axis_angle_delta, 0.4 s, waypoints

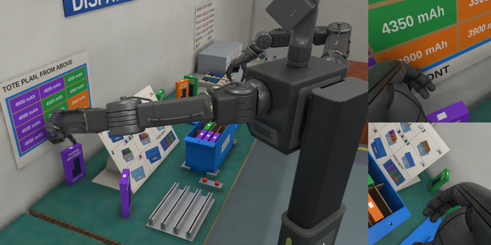R 481 -201 304, 0 1 -100, 65 76 1, 36, tips 12 15 105, 20 64 105, 5 64 106, -8 34 55, -18 32 50. L 589 536 188, 20 -45 -87, -92 -38 -2, 45, tips 13 -9 105, 20 -69 106, 6 -65 105, -8 -33 56, -18 -33 50. Base. Camera -526 841 839, 71 -53 -47, -59 -80 2

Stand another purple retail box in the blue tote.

right position: 0.2 0.2 0.0; rotation: -0.91 0.42 -0.04 0.1; thumb: 0.0 0.0 0.0; little: 0.0 0.0 0.0
left position: 0.4 -0.1 -4.7; rotation: -0.71 0.67 -0.20 0.9; gripper: 3.3; thumb: 0.0 -0.6 0.0; index: 0.0 0.9 0.0; middle: -0.1 0.8 0.1; ring: 0.0 0.0 -0.1; little: 0.0 0.0 0.0
base: 0.0 0.0 0.0
